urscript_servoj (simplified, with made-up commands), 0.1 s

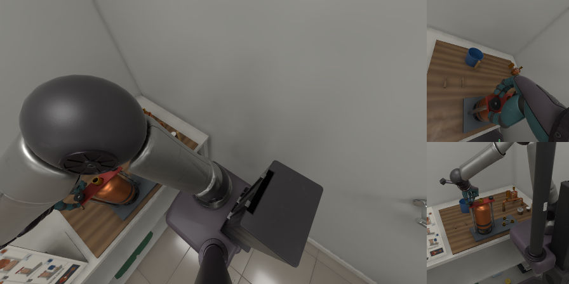R joints -50 20 4 102 -43 66 111, 406 287 1028, -1 0 -100, 81 -59 -1, 41, tips 15 18 124, 24 75 125, 6 75 125, -10 41 64, -22 40 56. Torso joints 678. Base. Camera -19 101 1547, 30 -42 -86, -81 -58 0
servoj([-0.8792, 0.3544, 0.0766, 1.7724, -0.7427, 1.1468, 1.9409])
rq_move(145)
set_thumb([0.015, 0.018, 0.124])
set_index([0.024, 0.075, 0.125])
set_middle([0.006, 0.075, 0.125])
set_ring([-0.010, 0.041, 0.064])
set_little([-0.022, 0.040, 0.056])
set_torso([0.678])
set_base([0.000, 0.000, 0.0000])

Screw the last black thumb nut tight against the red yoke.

servoj([-0.7426, 0.1879, 0.1213, 1.9942, -0.8338, 0.6601, 1.4167])
rq_move(143)
set_thumb([0.016, 0.018, 0.124])
set_ring([-0.010, 0.041, 0.065])
set_little([-0.021, 0.040, 0.058])
set_base([0.000, 0.000, 0.0001])
